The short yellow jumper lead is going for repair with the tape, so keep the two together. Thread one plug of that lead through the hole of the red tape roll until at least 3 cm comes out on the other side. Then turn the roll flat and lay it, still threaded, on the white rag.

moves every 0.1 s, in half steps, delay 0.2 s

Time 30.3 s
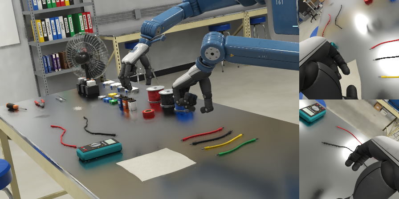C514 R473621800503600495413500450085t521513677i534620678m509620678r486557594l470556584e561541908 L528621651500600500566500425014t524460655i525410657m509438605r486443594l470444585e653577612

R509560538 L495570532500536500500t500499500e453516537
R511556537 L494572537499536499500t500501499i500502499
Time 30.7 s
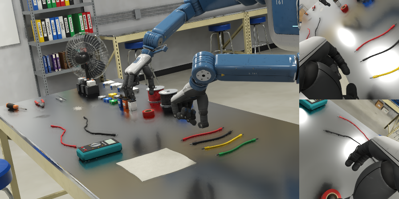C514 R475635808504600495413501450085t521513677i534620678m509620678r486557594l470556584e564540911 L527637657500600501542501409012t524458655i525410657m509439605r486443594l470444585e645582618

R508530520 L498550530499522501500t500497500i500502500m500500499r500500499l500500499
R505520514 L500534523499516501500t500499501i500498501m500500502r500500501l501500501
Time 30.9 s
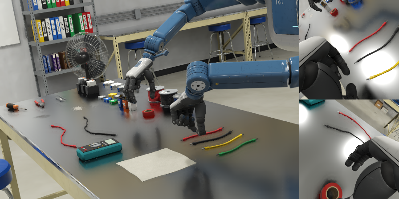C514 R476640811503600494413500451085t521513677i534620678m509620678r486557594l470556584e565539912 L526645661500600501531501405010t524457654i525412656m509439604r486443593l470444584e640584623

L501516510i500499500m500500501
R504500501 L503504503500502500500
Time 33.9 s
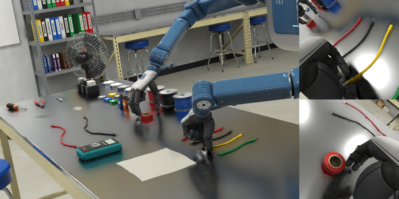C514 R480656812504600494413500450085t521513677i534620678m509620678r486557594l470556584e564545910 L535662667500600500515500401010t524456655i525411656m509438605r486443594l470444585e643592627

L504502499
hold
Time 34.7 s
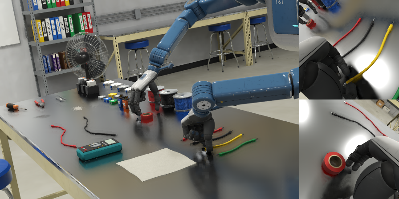C514 R480656812504600494413500450085t521513677i534620678m509620678r486557594l470556584e564545910 L534662667500600500515501401009t524456655i525411656m509438605r486443594l470444585e643592627

R496462479
R497472459 Li499498502
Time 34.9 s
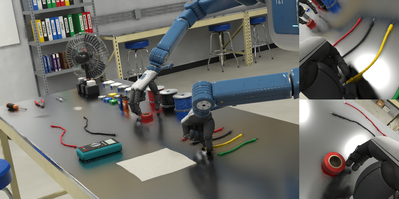C514 R479654812504600494413500450085t521513677i534620678m509620678r486557594l470556584e564544910 L534662667500600500515501401009t524456655i525411656m509438605r486443594l470444585e643592627

R495484446
R495492443500500500500
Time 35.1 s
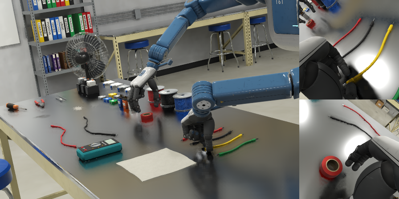C514 R479650811503600494413500451085t521513677i534620678m509620678r486557594l470556584e564543910 L534662667500600500515500401009t524456655i525412656m509438605r486443594l470444585e643592627

R497502450
R498510466 Li499497502
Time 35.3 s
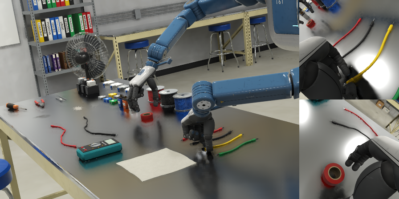C514 R478649805504600494413500450085t521513677i534620678m509620678r486557594l470556584e562546908 L534662667500600500515501401009t524456655i525412656m509438605r486443594l470444585e643592627

R500518483e486520483
R504522493
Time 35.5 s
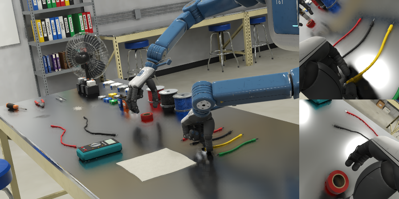C514 R477649799504600494413500450085t521513677i534620678m509620678r486557594l470556584e560550906 L534662667500600501515501401009t524456655i525412656m509438605r486443594l470444585e643592627

R503522497
R503522500
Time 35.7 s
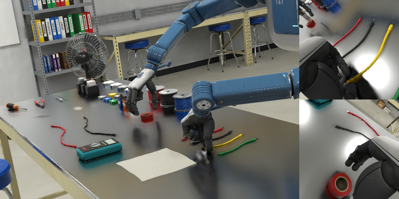C514 R477651797504600494413501450085t521513677i534620678m509620678r486557594l470556584e559552904 L534662667500600501515501401009t524456655i525412656m509438605r486443594l470444585e643592627

R503512500
Li499497502
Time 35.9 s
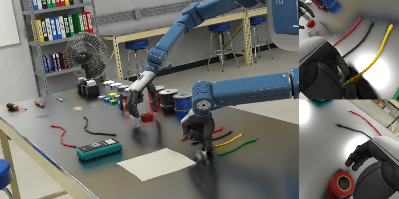C514 R477654797504600494413500450085t521513677i534620678m509620678r486557594l470556584e559553903 L534662667500600500515501401009t524456655i525412656m509438605r486443594l470444585e643592627

Li499496502
hold
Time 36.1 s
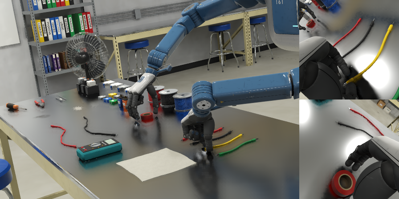C514 R477656797504600494413500450085t521513677i534620678m509620678r486557594l470556584e559554903 L534662667500600501515501401009t524456655i525412656m509438605r486443594l470444585e643592627

hold
R501500499
R501502499
R504502499
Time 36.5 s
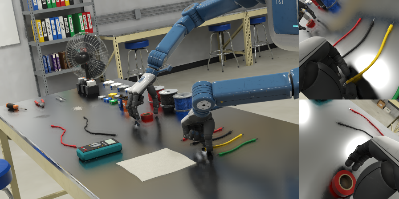C514 R477656797504600494413500450085t521513677i534620678m509620678r486557594l470556584e559554903 L534662667500600501515501401010t524456655i525411656m509438605r486443594l470444585e643592627

R504502499
hold
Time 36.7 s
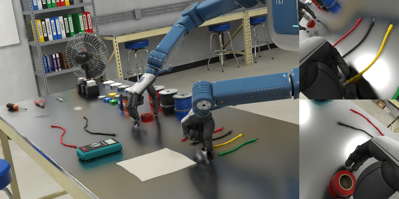C514 R477656797504600494413500450085t521513677i534620678m509620678r486557594l470556584e559554903 L534662667500600501515501401010t524456655i525411656m509438605r486443594l470444585e643592627

R503502500
hold
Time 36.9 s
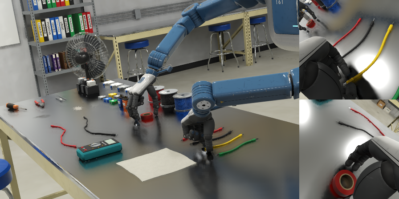C514 R477657797504600494413500450085t521513677i534620678m509620678r486557594l470556584e559554903 L534662667500600501515501401010t524456655i525411656m509438605r486443594l470444585e643592627

Rm501501500
hold
hold
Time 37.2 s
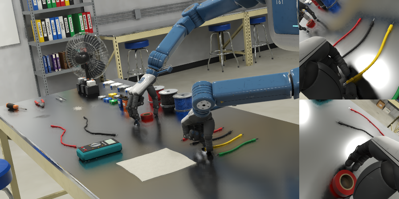C514 R477657797503600494413500451085t521513677i534620678m509620677r486557594l470556584e559555903 L534662667500600500515501401010t524456655i525411656m509438605r486443594l470444585e643592627

Rt500503500i500496500m500497500 Lt500497500i500502501
Rt500505500i500495500m500495500 Lt500495500i501504500
Ri500495500 Li501505500
Rt500505500i500495500m500495500 Lt500497500i501505500
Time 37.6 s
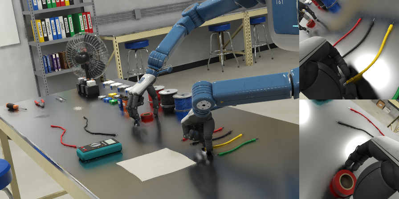C514 R477657797503600494413500451084t521514677i534618678m509619677r486557594l470556584e559555903 L534662667500600501515501401008t525454655i525412656m509438605r486443594l470444585e643592627

Rt500504500i500495500m500496501 Lt500498500i500504501
Rt500504500i500495500m500496501 Lt500498500i500504501
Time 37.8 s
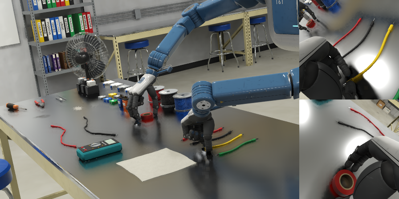C514 R477657797503600494413500450078t522516677i534615678m509616677r486557594l470556584e559555903 L534662668500600500515500401003t525451655i526415656m509438605r486443594l470444585e642592627

Rt500504500i500495500m500496500 Lt500497500i500504501
Rt500504500i500495500m500495500 Lt500496500i500504501
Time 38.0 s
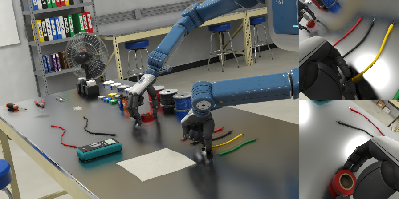C514 R477657797503600494413500450073t522518677i534611678m509614678r486557594l470556584e559555903 L534662668500600500515500401001t525450655i526418656m509438605r486443594l470444585e642592627

Rt500504500i500495500m500495500 Lt500496500i500504501
Rt500504500i500495500m500495500 Lt500496500i500504501
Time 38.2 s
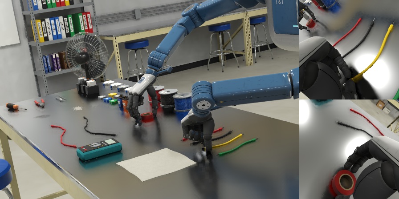C514 R477657797503600494413499450069t522520677i534609678m509612678r486557594l470556584e559555903 L534662668500600500515500401000t525449655i526420656m509438605r486443594l470444585e643592627

Rt500504500i500495500m500495500 Lt500496500i501504501
Rt500504500i500495500m500495500 Lt500499499i500501500
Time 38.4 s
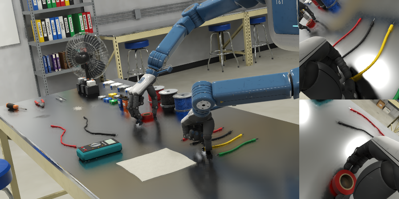C514 R477657797503600494413500450064t522522677i534605678m509610678r486557594l470556584e559555903 L534662668500600500515500401000t525446655i526422656m509438605r486443594l470444585e643592627

Rt500505500i500495500m500495500 Lt500497498i500502498m500500497r500499497l500500498
Rt500501500i500501500m500496500 Lm500500496r500500496l500500496
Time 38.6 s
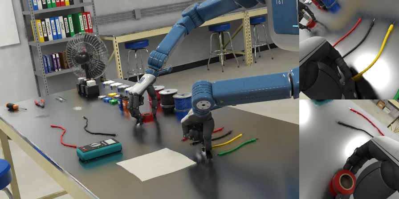C514 R477657797503600494413500450060t522523677i534603678m509607678r486557594l470556584e559555903 L534662668500600500515500401000t525446655i527423657m509438605r486443594l470444585e643592627

Ri500501500m500496500 Lt501496498i501504498m500500495r500500496
Rm500496501 Li501505499m500500495r500500496l501499496
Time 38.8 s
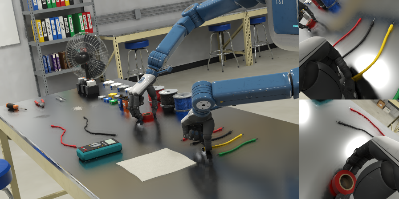C514 R477657797503600494413500450057t521524677i534601678m509604678r486557594l470556584e559555903 L534662668500600500515500401000t524446655i526423656m509438604r486443592l470444584e643592627

Rm500496501 Lt501495498m500500495r500499496l501499497
Rt500505500i500498500m499500500 Li500506498m500500496r500499496l501499497
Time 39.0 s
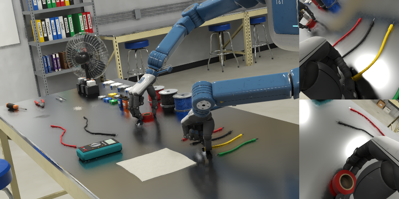C514 R477657797504600494413500450058t521523677i534603678m509602678r486557594l470556584e559555903 L534662668500600500515500401000t525445654i527423656m509438601r486443590l470444581e643592627

Rt500510499i499496499m500499499r500500497l501500498 Lt501494498m500500496r500499497l500499497
Rt501514498i499494499m500496498r500500496l501500496 Li501506497m500500496r499499497l500499497
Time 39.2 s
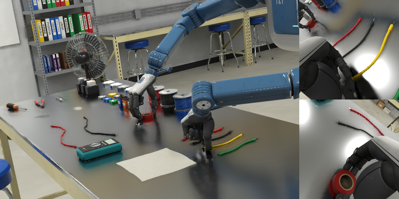C514 R477657797503600494413500450057t521523677i534603678m509601678r486557594l470556584e559555903 L534662668500600500515500401000t525445654i527423656m509438597r486443587l470443579e643592627

Rt501514498i499494499m500495498r500500496l501501496 Lt501493497i502507497m500499496r499499497l500499497
Rt501514498i500493499m500493498r500500496l501501496
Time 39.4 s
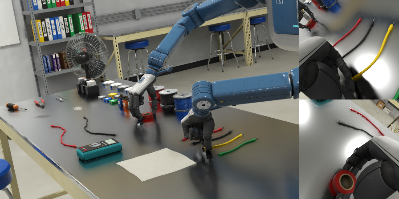C514 R477657797503600494413500450055t521525677i534602678m509602678r486557593l470556583e559555903 L534662668500600500515500401000t525445655i526423656m509438595r486442585l470443577e643592627

Rr500500496l501501496 Lm500499497r500499497l500499497
Ri499493499r500500496
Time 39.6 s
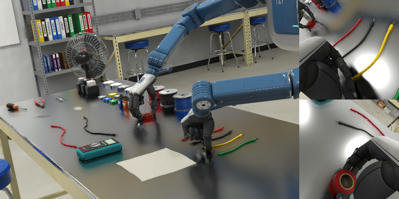C514 R477657797503600494413500450054t521526677i534602678m509601677r486557590l470556581e559555903 L534662668500600500515500401000t525445654i527424656m509437593r486442583l469442575e643592627

Rr500501496l500501497
R504494499r500501496l500501497 L504496499t500492497i500507496m500499498r500498498
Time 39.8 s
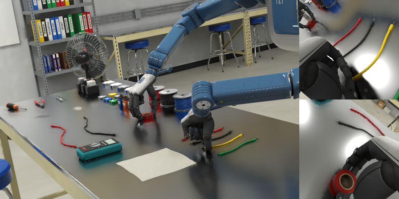C514 R477657797504600494413500450054t521526677i534601678m509601677r486557587l470557578e559555903 L534662668500600500515500401000t525445654i527424657m509437591r486441582l469441574e642592627

R504482499 L504486499
R501464499r499501496l500501497 L504472499
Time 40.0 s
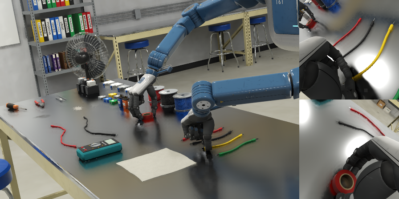C514 R477657797504600494413500450054t521526677i534601678m509601677r486557585l470558576e559555903 L534662668500600500515500401000t525445654i527424657m509437590r486441581l469441573e642592627

R501450499501500501500 L507462499501496499500
R503446480504498501500 L510450499500492497500
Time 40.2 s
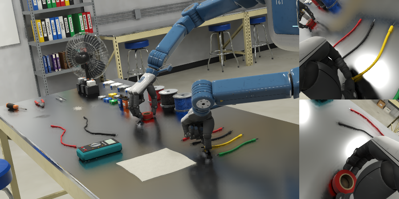C514 R477655797504600494413500450054t521526677i534601678m509601677r486558583l470558575e559554903 L534660667500600500515500401000t524445655i526424657m509436589r486440580l469441573e643591627

R502452451506498503500r500502499l500501499 L513434499500490497500
R500466425506498503500 L514416500501486496500
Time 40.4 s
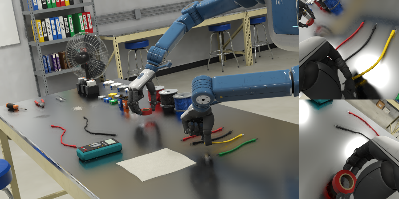C514 R477649797503600495413500450054t521526677i534601678m509601677r486558581l469559573e559552904 L535656667500600500517500402000t524445655i526424657m509436589r486439580l469441573e643590625

R499478409504498501500 L514402500503482494500
R499486404506498500500r499502499 L510396496504478493500e505464473
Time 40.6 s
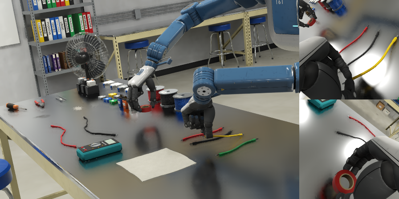C514 R477645790502600496414500450054t521526677i534601678m509601677r486559580l469559573e557553902 L536648668501600500522500402000t524445655i526424657m509436589r486439580l469441573e645589623

R499486401506498503500 L504398490504472490500
R499486401504498504500 L493410479504468490500
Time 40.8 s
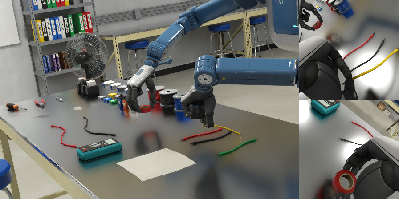C514 R476643781502600498414500449054t521526677i534601678m509601677r486560580l469560573e553558897 L537637668503600501529500404000t524445655i526424657m509436589r486439580l469441573e647586620

R499488404504498504500 L484430471506466489500
R499488404 L474448464506464489500
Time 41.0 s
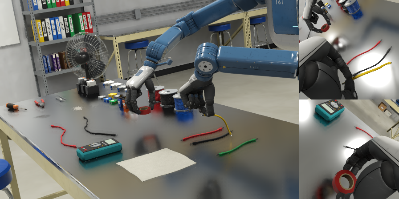C514 R476642770501600500414501449054t521526677i534601678m509601677r485561580l469560572e549563889 L537627666506600503539500408000t524445655i526424657m509436589r486439580l469441573e648582617

R499488404504498501500 L470462463504464490500
R499488404506498503500 L465468458502464490500
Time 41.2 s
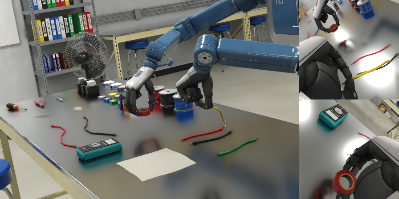C514 R476641760500600501415501448054t521526677i534601678m509601677r485561580l469560572e545568881 L535620663510599506551500414000t524445655i526424657m509436589r486439580l469441573e647579615

R500488402504498504500 L464474457502466490500
R500488402504498504500 L463476458503466492500
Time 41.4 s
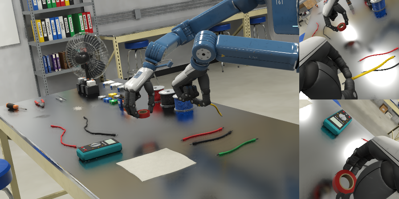C514 R475640750500600503415502448054t521526677i534601678m509601677r485561580l469560572e541572872 L532616659513599509563499422000t524445655i526424657m509436589r486439580l469441573e646576615

R499486404 L463478458503464492500
R500486405504498504500 L464480457503464492500e477476502
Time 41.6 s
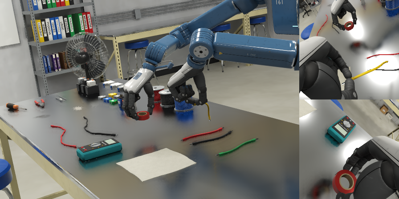C514 R475639739499600505415502447054t521526677i534601678m509601677r485561580l469560572e537575862 L527614654516598512572497431000t524445655i526424657m509436589r486439580l469441573e644574615

R500488405 L464478457503464492500
R500488402504498504500 L464480457502464493500
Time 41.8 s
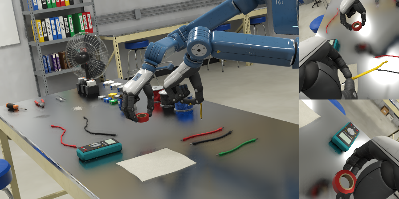C514 R474638729499600506415502447054t521526677i534601678m509601677r485561580l469560572e534576852 L523611650518597517581495441000t524445655i526424657m509436589r486439580l469441573e642572615

R498488405 L463480458500464492500
R499486407503498503500 L463480458500466492500
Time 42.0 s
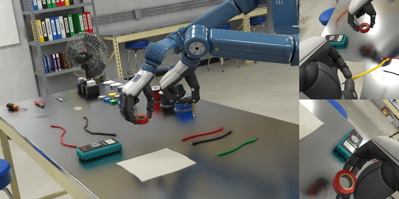C514 R474637718498600508416502446054t521526677i534601678m509601677r485561580l469560572e532578842 L519609645520596521588492453000t524445655i526424657m509436589r486439580l469441573e640569614

R499488407504498504500 L463478458500466492500
R500488405 L463478458502464493500
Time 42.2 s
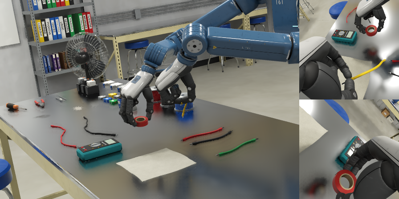C514 R473636708497599510416503446054t521526677i534601678m509601677r485561580l469560572e530578831 L515607641520595524593489465000t524445655i526424657m509436589r486439580l469441573e638567615

R500488405501500504500e504498391 L463480458502464493500
R499486407503500506500e508496390 L464480457500464492500
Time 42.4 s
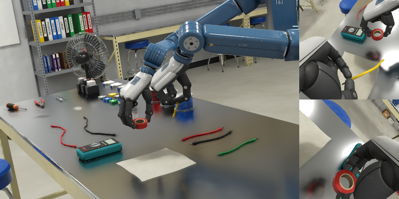C514 R473635698496599512417503445054t521526677i534601678m509601677r485561580l469560572e529577820 L510605636521594528596486477000t524445655i526424657m509436589r486439580l469441573e635564616

R499488407503498506500e511488390 L464480460500464492500
R499490415501498504500e508474398 L467478463500466492500
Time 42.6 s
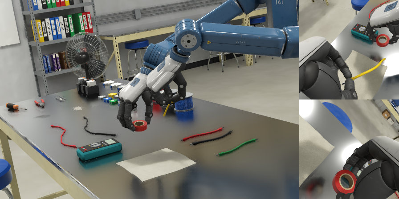C514 R473634687496599513416503445054t521526677i534601678m509601677r485561580l469560572e529576809 L506603632520592533598483490000t524445655i526424657m509436589r486439580l469441573e632562617

R499488424501498504500e505458410 L470480465500470492500
R498488441 L474484473500476494500
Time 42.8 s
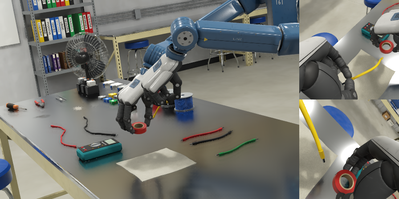C514 R472633677495599515417504445054t521526677i534601678m509601677r485561580l469560572e530575797 L502601627519591536598479503000t524445655i526424657m509436589r486439580l469441573e629559618

R499490456e508476439 L482488481499482496500
R499496476500500503500e508482459 L490492490497488497500
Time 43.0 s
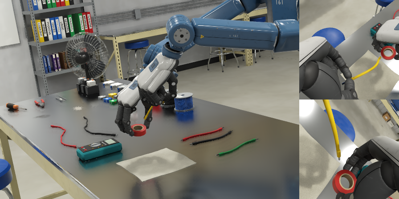C514 R472632669494598516417504444054t521526677i534601678m509601677r485561580l469560572e530570788 L498599623518590540596475513000t524445655i526424657m509436589r486439580l469441573e626555619

R500496492e505490476 L496494499497494500500
hold
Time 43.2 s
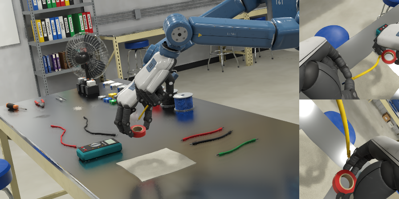C514 R472632664493598516417504444054t521526677i534601678m509601677r485561580l469560572e531567782 L496598621517590541595473519000t524445655i526424657m509436589r486439580l469441573e623553620

hold
R501496504497500500500
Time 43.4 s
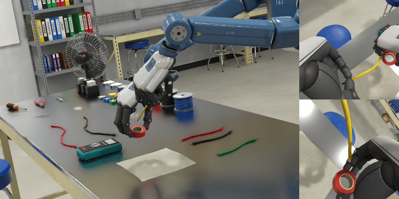C514 R472632664493598517417503444054t521526677i534601678m509601677r485561580l469560572e531566780 L496598621517590541594473520000t524445655i526424657m509436589r486439580l469441573e623553621

hold
hold
